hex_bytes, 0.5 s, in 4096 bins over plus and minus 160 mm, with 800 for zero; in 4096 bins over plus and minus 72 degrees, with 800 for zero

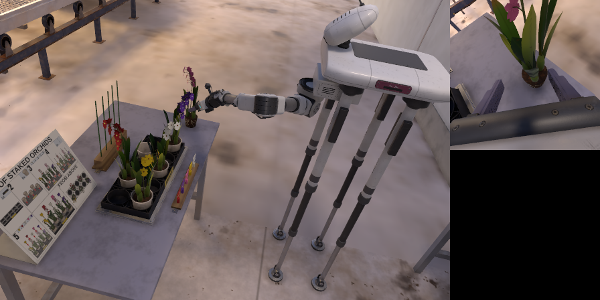R -32 961 1601, -55 65 53, 69 0 72, 80. Base. Camera 1107, 8 61 79, 99 -13 0

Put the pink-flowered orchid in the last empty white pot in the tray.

7F38938197AE80584E45D800800800
